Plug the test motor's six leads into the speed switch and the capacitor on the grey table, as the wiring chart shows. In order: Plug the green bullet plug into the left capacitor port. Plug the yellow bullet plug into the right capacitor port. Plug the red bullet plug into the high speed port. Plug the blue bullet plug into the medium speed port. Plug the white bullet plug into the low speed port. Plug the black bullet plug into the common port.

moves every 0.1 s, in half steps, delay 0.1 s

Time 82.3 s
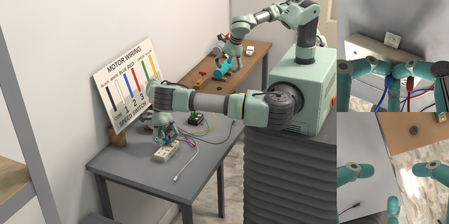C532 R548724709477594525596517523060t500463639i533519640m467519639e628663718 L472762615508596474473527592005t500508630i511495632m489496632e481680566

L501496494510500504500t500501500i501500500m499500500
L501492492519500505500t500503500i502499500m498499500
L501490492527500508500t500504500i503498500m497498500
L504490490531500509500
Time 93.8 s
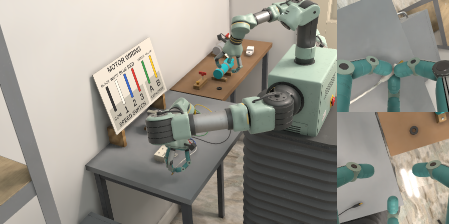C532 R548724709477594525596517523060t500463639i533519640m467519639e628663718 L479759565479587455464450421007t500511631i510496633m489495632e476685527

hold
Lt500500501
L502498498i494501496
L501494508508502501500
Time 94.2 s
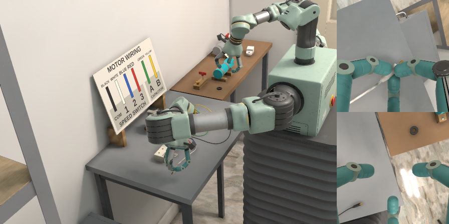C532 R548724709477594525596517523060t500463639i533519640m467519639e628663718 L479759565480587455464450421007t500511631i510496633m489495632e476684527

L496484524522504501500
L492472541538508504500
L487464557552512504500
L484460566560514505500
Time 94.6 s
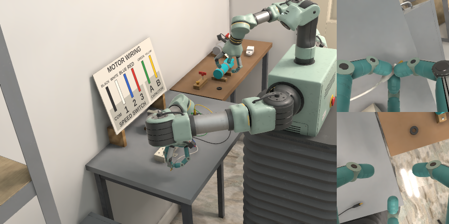C532 R548724709477594525596517523060t500463639i533519640m467519639e628663718 L478756570477592467463461416007t500510631i510496633m489495632e476684524

L481458570564514504500
L481460572563514498500i493501496
L479466574561514487500m507501496
L477476573555512474500
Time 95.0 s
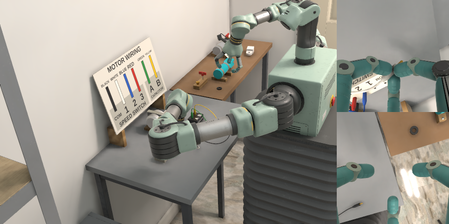C532 R548724709477594525596517523060t500463639i533519640m467519639e628663718 L475750583476597503456492411006t500510631i510496633m489495632e478687513

L475488571549512461500
L473496569544512454500t500501501
L474500567540514450500
L476508565538514449500
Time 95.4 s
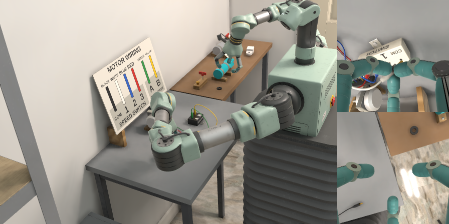C532 R548724709477594525596517523060t500463639i533519640m467519639e628663718 L472748596498595530452526416007t500511631i510496633m489495632e481694508

L478520565538514449500m507501496
L485534556531510458500
L496544540
L503540521
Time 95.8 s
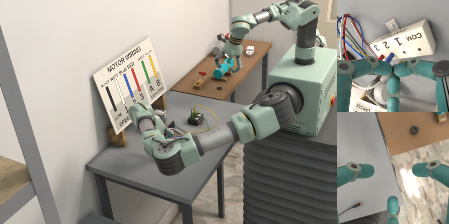C532 R548724709477594525596517523060t500463639i533519640m467519639e628663718 L469752607526584547457554427007t500511632i510496633m489495632e481703514

hold
L504508501502500500500
hold
hold
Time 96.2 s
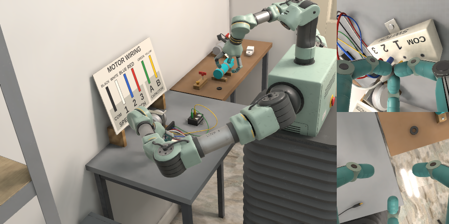C532 R548724709477594525596517523060t500463639i533519640m467519639e628663718 L469756609529583548458556429007t500511632i510496633m489495632e481707516

hold
L500506498
L500514500
L500518502
L499512506
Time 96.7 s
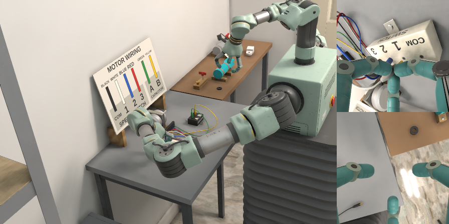C532 R548724709477594525596517523060t500463639i533519640m467519639e628663718 L469757609529583549458556429007t500511632i510496633m489495632e481707516

L499508506
L501504504
L502504500
L502502498498500502500
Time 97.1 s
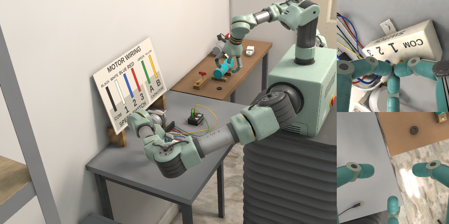C532 R548724709477594525596517523060t500463639i533519640m467519639e628663718 L469759610529583549458556429007t500511631i510495633m489495633e481708517

L500502498491500505500
L501500496485500508500
L501500494480500511500
L499500492477500515500
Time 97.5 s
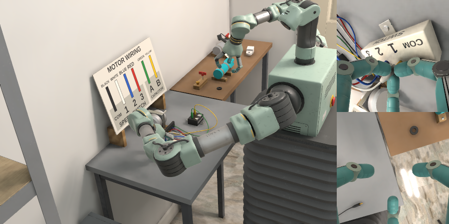C532 R548724709477594525596517523060t500463639i533519640m467519639e628663718 L469760610527585546457553427007t500511632i510494633m489494633e481707518

L499500492476500514500t500499499i495503497m505502497e488468526
L497500491476500514500e487466530
L498500490476500514500
L498500490476500514500t500499499
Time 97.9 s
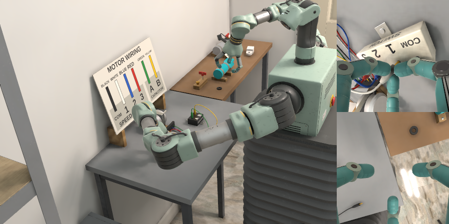C532 R548724709477594525596517523060t500463639i533519640m467519639e628663718 L468760609520592534453540421007t500511631i510494633m489494633e479702522

hold
hold
hold
hold
